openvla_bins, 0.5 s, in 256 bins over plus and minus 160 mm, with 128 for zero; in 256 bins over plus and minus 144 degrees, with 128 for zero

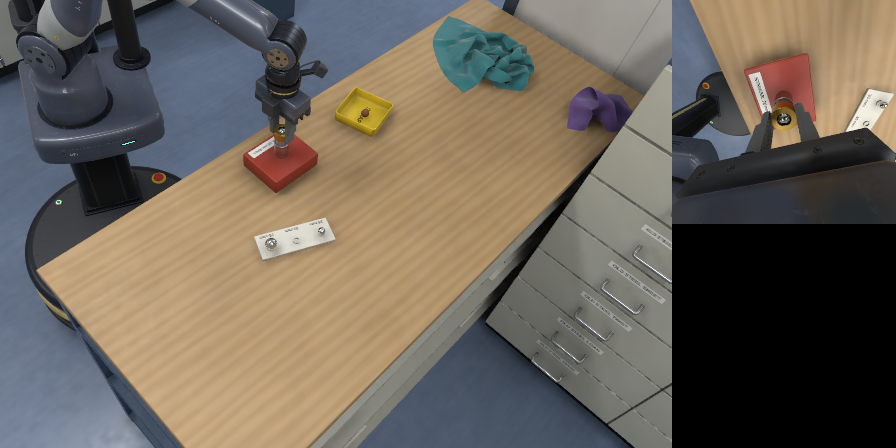R -115 -197 1257, -9 57 82, 76 57 -31, 33. Camera 1883, 10 -57 -81

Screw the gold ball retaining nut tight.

128 128 128 124 152 163 50
